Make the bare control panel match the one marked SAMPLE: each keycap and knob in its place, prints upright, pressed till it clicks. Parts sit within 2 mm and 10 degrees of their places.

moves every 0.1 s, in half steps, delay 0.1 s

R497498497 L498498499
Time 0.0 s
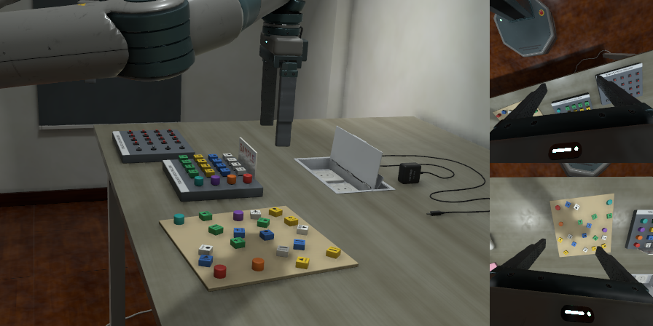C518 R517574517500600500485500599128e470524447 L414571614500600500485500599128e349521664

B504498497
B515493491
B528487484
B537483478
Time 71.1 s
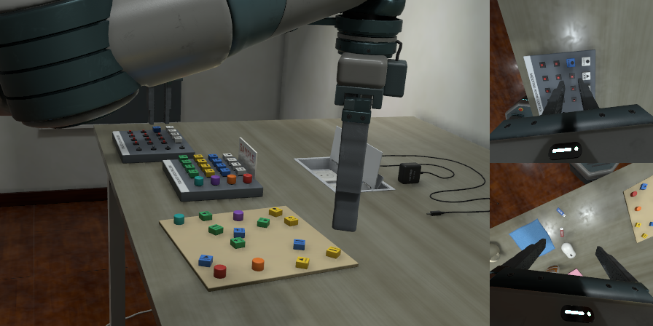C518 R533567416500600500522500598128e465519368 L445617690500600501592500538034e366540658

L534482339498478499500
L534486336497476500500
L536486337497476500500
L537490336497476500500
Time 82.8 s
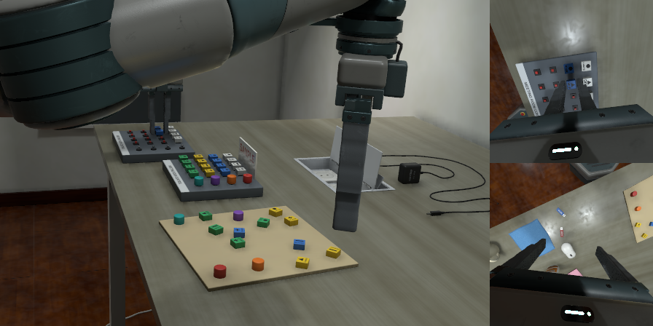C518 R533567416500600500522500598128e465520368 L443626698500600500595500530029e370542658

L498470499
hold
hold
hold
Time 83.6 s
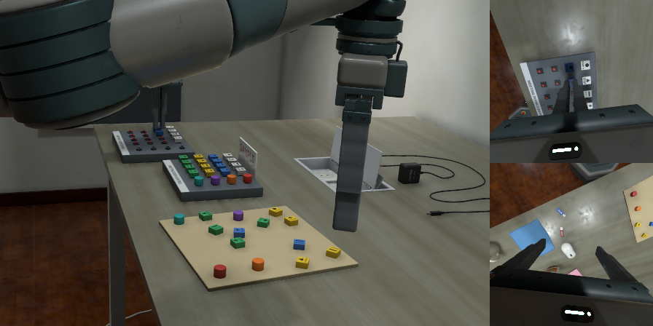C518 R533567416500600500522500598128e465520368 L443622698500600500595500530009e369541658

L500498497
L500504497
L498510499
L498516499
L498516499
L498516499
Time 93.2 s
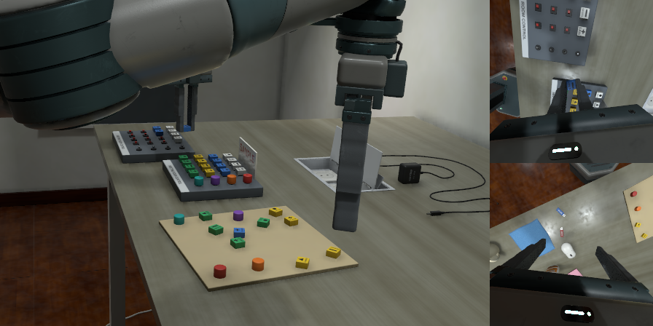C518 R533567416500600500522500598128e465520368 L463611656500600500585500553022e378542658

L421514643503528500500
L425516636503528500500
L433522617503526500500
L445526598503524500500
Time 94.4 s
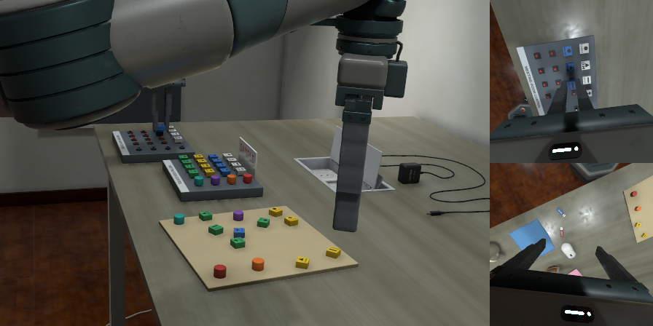C518 R533567416500600500522500598128e465520368 L446621688500600500595500530022e367540658

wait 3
L498496496
L499496494
hold
hold
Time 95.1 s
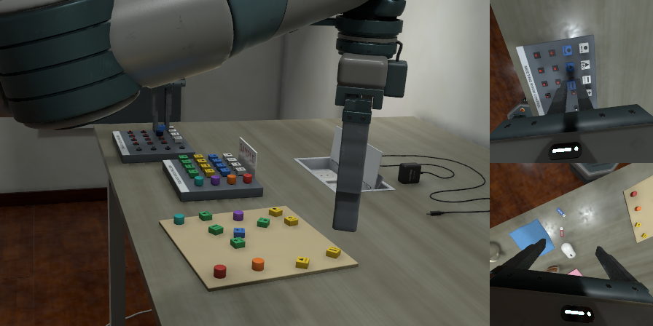C518 R533567416500600500522500598128e465520368 L446621688500600501595500530022e367540658

hold
L500510500
L499524502
L499528502
L497524500
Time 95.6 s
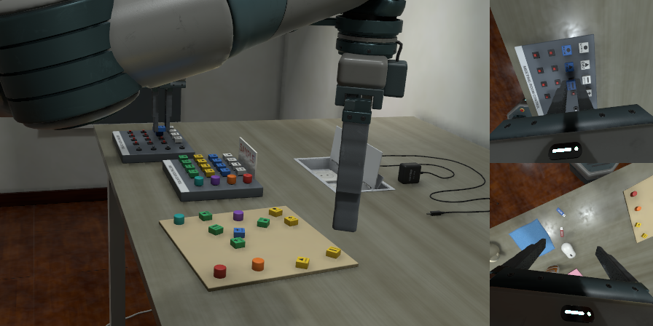C518 R533567416500600500522500598128e465520368 L446623688500600500595500530022e368541658

L498514499
L498508499
L500502497
L500500497500502500510
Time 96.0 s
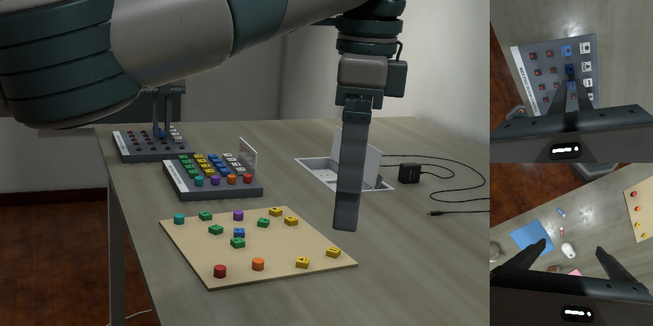C518 R533567416500600500522500598128e465520368 L446626688500600500595500530022e368541658

L500498497500502500507
hold
L498496499
L498494499
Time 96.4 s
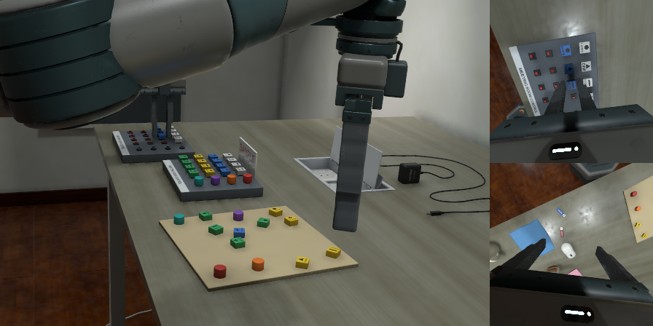C518 R533567416500600500522500598128e465520368 L446626688500600500596500529029e369541658

L498482499
L498470499
L498470499
L498480496
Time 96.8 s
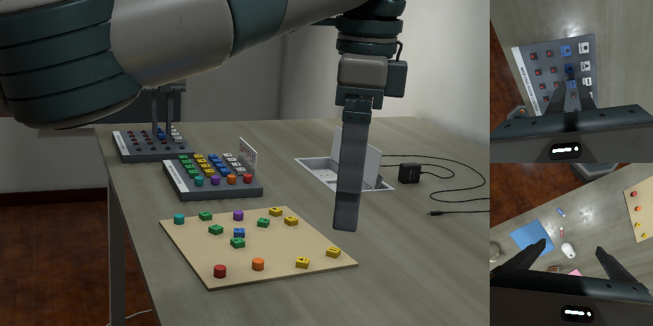C518 R533567416500600500522500598128e465520368 L446623688500600500596500529029e368540658

hold
hold
L498496499
L498496499500500500481
hold
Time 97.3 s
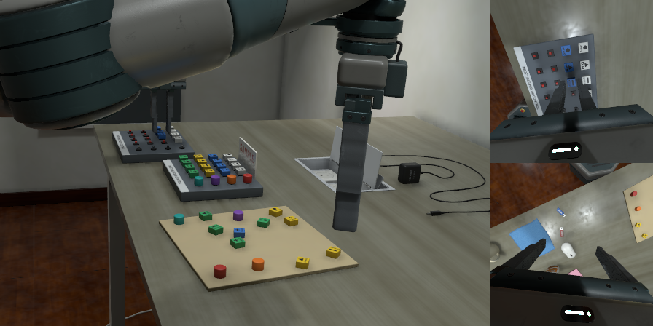C518 R533567416500600500522500598128e465520368 L446622688500600500596500529028e368540658

hold
hold
L498500499
L497508498
L497514498
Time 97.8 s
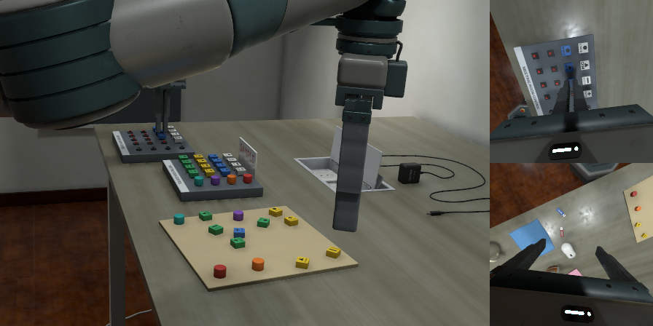C518 R533567416500600500522500598128e465520368 L447622688500600500596500529009e368540658

L498516499
L500516497
L498520499
L498522499
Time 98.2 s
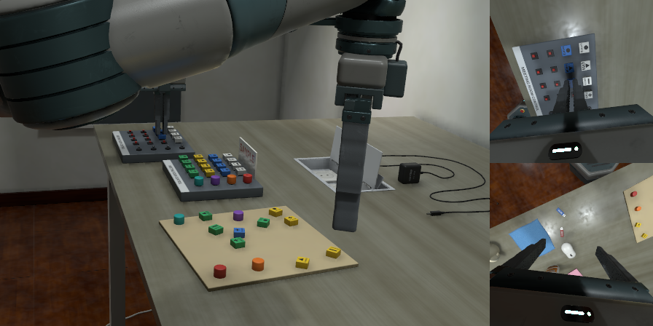C518 R532567416500600500522500598128e465520368 L446624688500600500596500530009e368540658

hold
hold
hold
L500500497
L503482490
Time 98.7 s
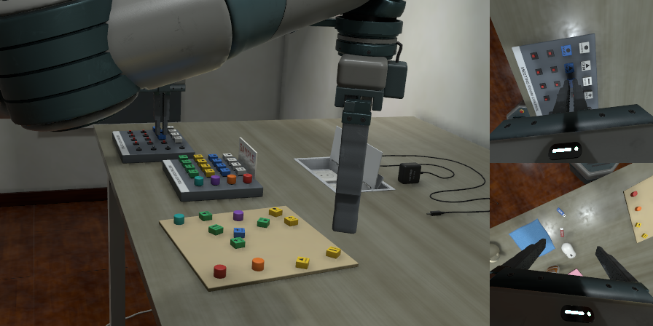C518 R533567416500600500522500598128e465520369 L446624688500600501596500530009e368541658

L512468464
L523456435500502500525
L534458401500504500500
L544466376500506500500
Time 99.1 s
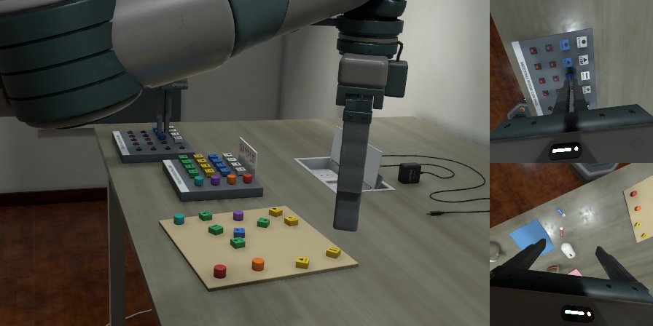C518 R533567417500600500522500598128e465520368 L449620682500600500596500529032e368540658

L551474356500508500500
L555480344498508499500
L558484337498508499500
L559486332498508499500
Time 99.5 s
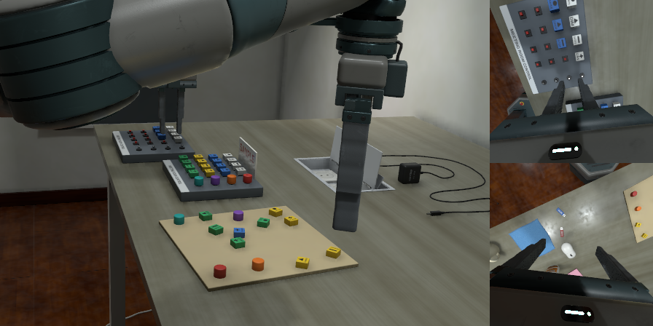C518 R533567416500600500522500598128e465520368 L458616658500600501597500525034e374541658

L560488331497510500500
Re503504502 L560490331499510502500e606520488
L560494331499508502500e617516482
L560494331500508500500e626520474
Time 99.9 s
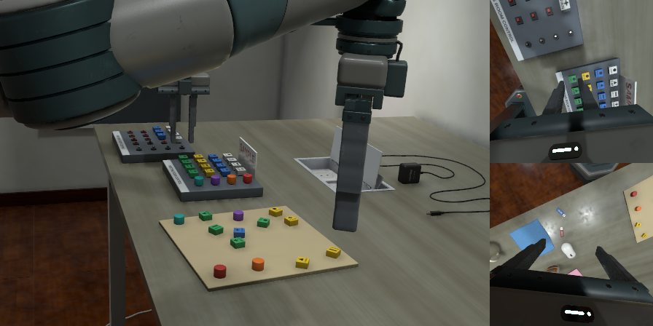C518 R533567416500600500522500598128e465520368 L468614630500600501598500520034e390545657

L559496332498508499500e629524466
L559498332498508499500e638526455
L559500332498508499500e644526443
L560502331500508500500e646524434
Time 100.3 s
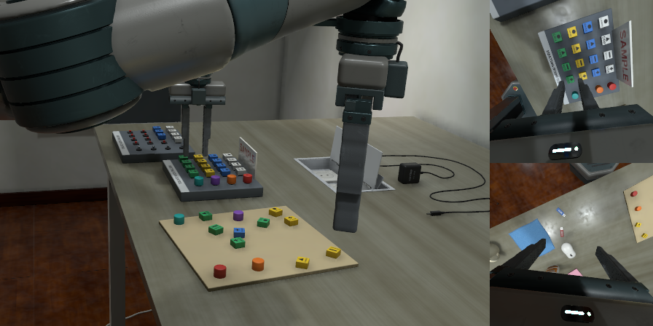C518 R533567416500600500522500598128e465520368 L479614602500600501599500515034e413549650

L560504331498508499500e645526421
L559506332498508499500e645520408
L559510332497508500500
L558512334500510500500
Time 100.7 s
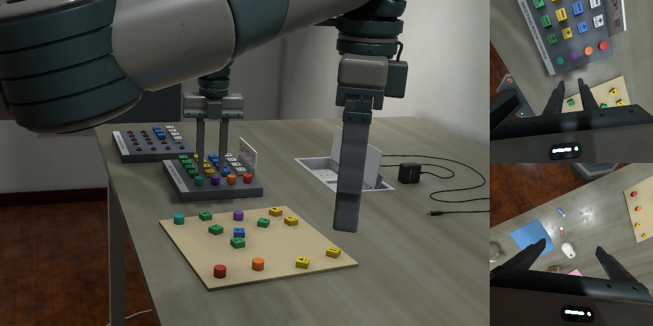C518 R533567416500600500522500598128e465520368 L489615574500600501599500511034e437552636

L555514342500510500500
L552518352498508499500
L545524372498506499500
L536532395498506499500
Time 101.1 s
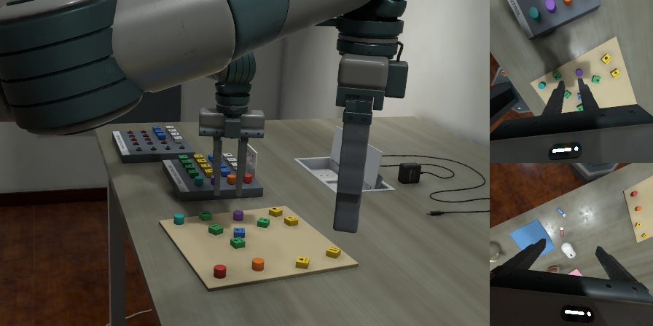C518 R533567416500600500522500598128e465520368 L499618548499600501600501506034e455556617

L522536429
L512536464500504497500
L502526487
L500518497
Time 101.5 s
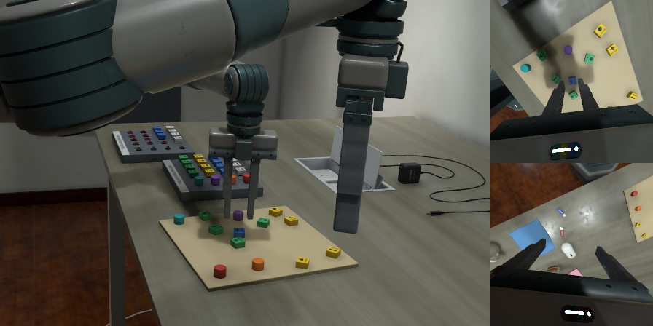C518 R533567416500600500522500598128e465520368 L503624536500600501600500503034e460560609

hold
hold
hold
hold
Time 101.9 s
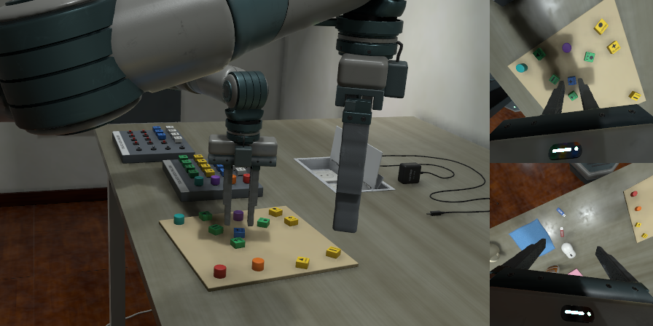C518 R533567416500600500522500598128e465520368 L503626536500600500600500503034e460561609

hold
hold
hold
L498498503
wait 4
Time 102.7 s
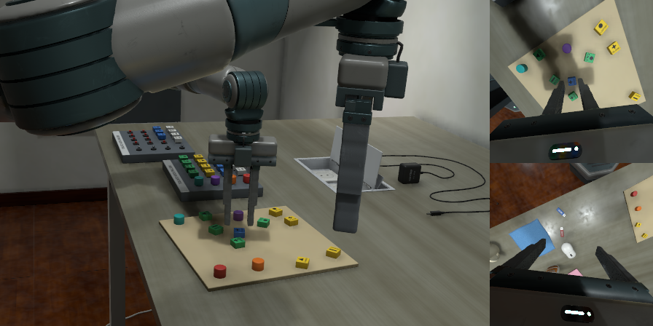C518 R533567416500600500522500598128e465520368 L503626537500600500600500503034e460561610

L500512503
L502524501
L502532501
L500530500
L499522502
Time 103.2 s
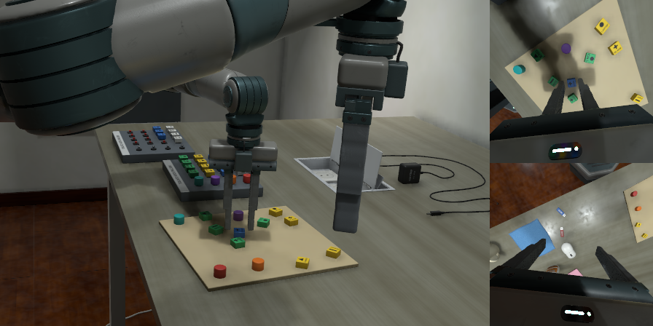C518 R533567416500600500522500598128e465520368 L504630537500600500600500503034e460563609

L497512500
L497504500
L497500500500500500466
hold
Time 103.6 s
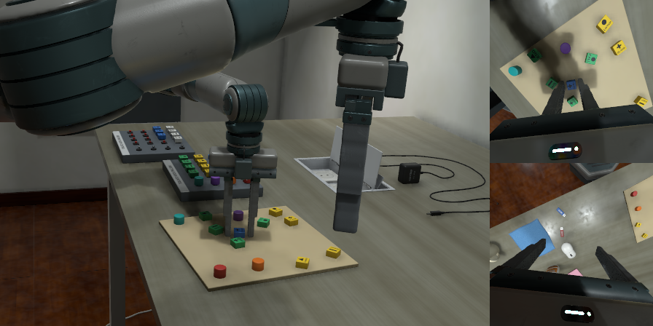C518 R533567416500600500522500598128e465520368 L504632537500600500600500503032e459564609

hold
hold
L499496502
L499484502
L496466505500496500500e502478504
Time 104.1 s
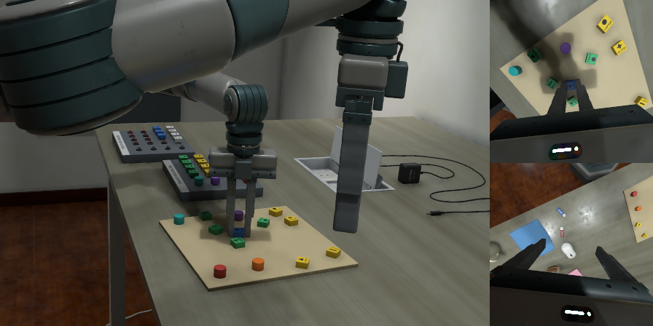C518 R533567416500600500522500598128e465520368 L504632537500600500600500503021e459564609

L491446523500482500500
L481434546500462500500
L468434581500436500500
L456440609499418502500
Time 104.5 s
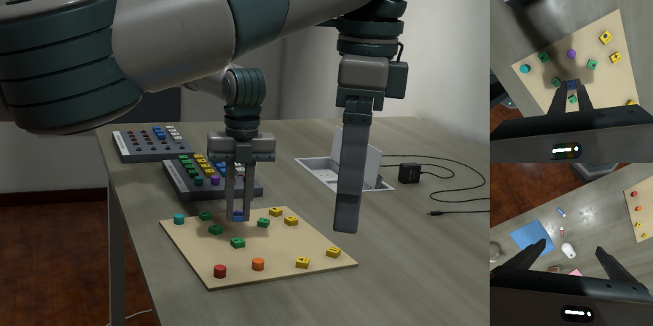C518 R533567416500600500522500598128e465520368 L501622543501600501598499521022e456558615

L448450634499406502500
L443460644499400502500
L440468652500398500500e391474601
L439474654502398501500
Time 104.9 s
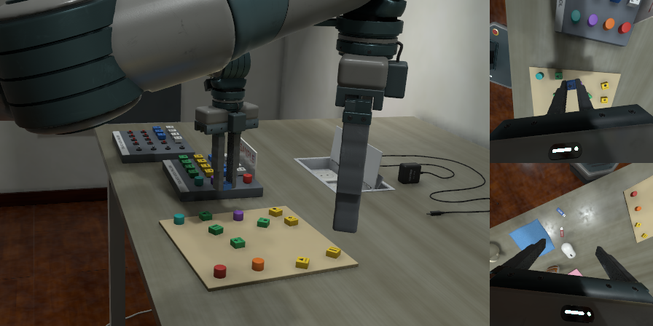C518 R533567416500600500522500598128e465520368 L493615566501600500571500570022e440555633

L439478656502400501500
L439482656500400503500
L439486656500398500500
L437488655500398500500
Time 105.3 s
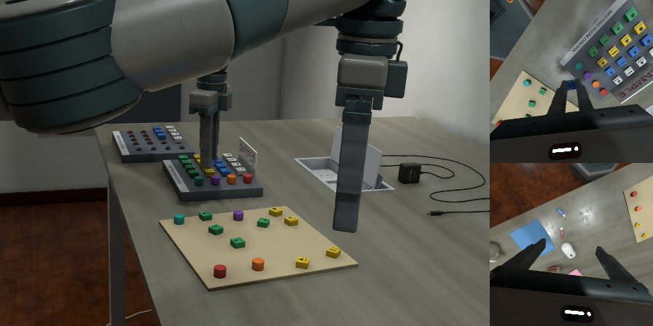C518 R533567416500600500522500598128e465520368 L483612593500600500519500598022e418551647

L437490655500398500500
L437492655502400501500
L439496656502400501500
L439496656502400501500
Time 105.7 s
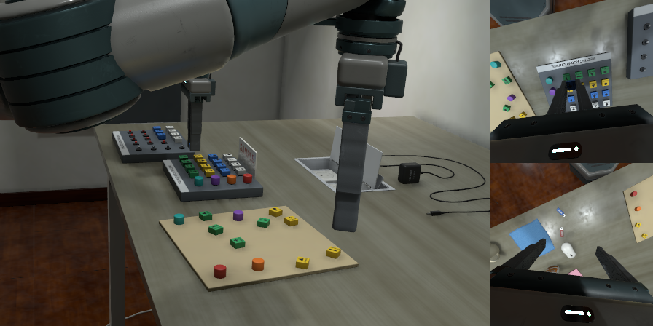C518 R533567416500600500522500598128e465520368 L473611619500600500461500592022e396547655

L438500658502400501500
L439502656501400498500
L437504655501398498500
L439506654503398500500
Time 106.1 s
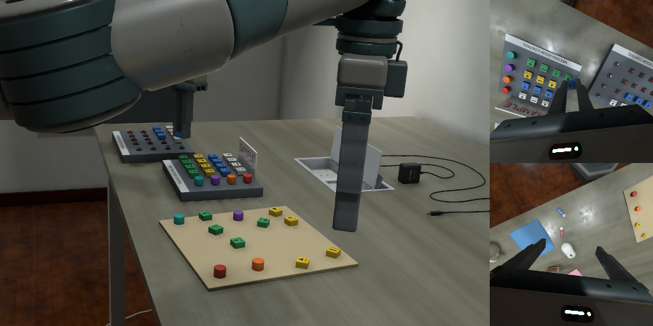C518 R533567416500600500522500598128e465520368 L463612645500600499416500555022e378543658

L441510650503398500500
L444514643503402500500
L449520626503410500500
L457524605503422500500
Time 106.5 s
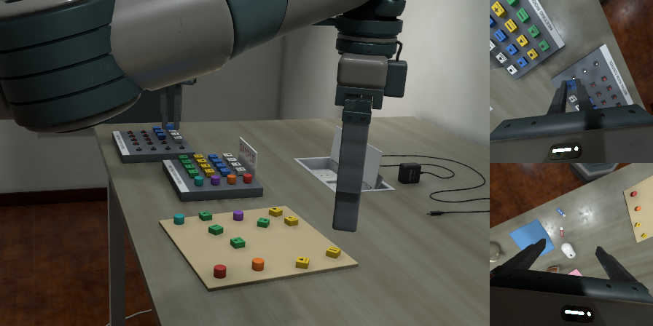C518 R533567416500600500522500598128e465520368 L453614670500600499400500500022e369540658

L470530570503440500500
L484530538503458500500
L492524514
L496516502500490500500
